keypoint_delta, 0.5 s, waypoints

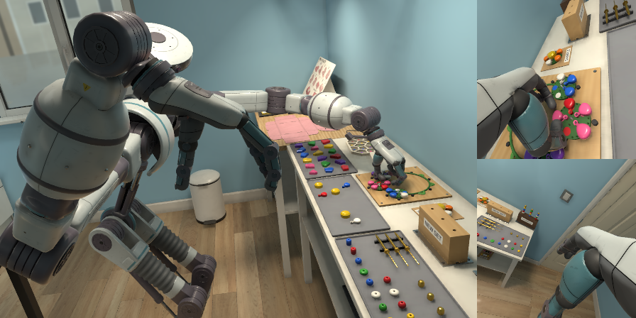R -55 247 543, 0 100 0, 99 0 -15, 119, tips 21 -14 152, 30 130 154, 6 130 155. L 466 678 1265, 0 100 1, -59 -1 81, 13, tips 24 -35 134, 26 -81 136, 9 -55 87. Camera 1546, -5 37 93, 99 13 0

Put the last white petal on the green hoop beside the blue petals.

R500500500t500500500i500500500m500500500 L496485495498500504502500496t500501500i500499500m500501506
